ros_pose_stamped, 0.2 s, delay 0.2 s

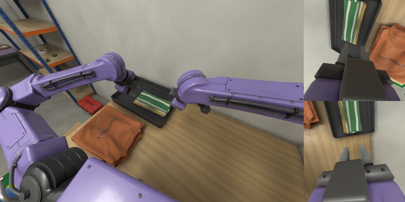R 465 44 1086, 49 20 -85, 87 -13 47, 36. L 456 258 1088, 46 -6 -88, -87 12 -47, 36. Base. Head 22 48. Camera 123 29 1445, 62 25 -74, 37 -93 0
right_pose: {position: {x: 0.4646, y: 0.0442, z: 1.0860}, orientation: {x: 0.706, y: 0.654, z: 0.255, w: 0.097}}
right_gripper: {position: 0.0360}
left_pose: {position: {x: 0.4565, y: 0.2581, z: 1.0876}, orientation: {x: -0.636, y: 0.733, z: -0.182, w: 0.159}}
left_gripper: {position: 0.0360}
base: {forward: 0.0000, left: 0.0000, turn_left: 0.000}
head: {pan: 0.383, tilt: 0.838}

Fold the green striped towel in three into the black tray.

right_pose: {position: {x: 0.4648, y: 0.0436, z: 1.0863}, orientation: {x: 0.706, y: 0.654, z: 0.253, w: 0.098}}
left_pose: {position: {x: 0.4549, y: 0.2566, z: 1.0870}, orientation: {x: -0.636, y: 0.733, z: -0.182, w: 0.156}}
